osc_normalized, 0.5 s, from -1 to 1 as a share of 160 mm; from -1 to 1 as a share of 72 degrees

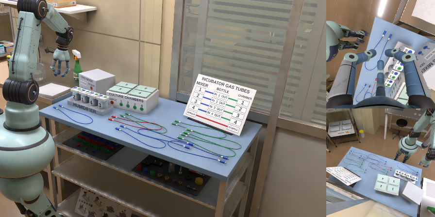R 333 269 238, -14 13 -98, 99 8 -13, 24, tips 0 -20 146, 18 10 147, -18 10 147. Base. Camera -603 -1427 897, 67 62 -42, 69 -72 5

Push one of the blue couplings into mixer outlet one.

[-0.003, 0.095, -0.432, -0.012, 0.065, -0.421, 0.65, 0.000, 0.000, 0.000, 0.000, 0.000, 0.000, 0.000, 0.000, 0.000, 0.000, 0.000, 0.000]
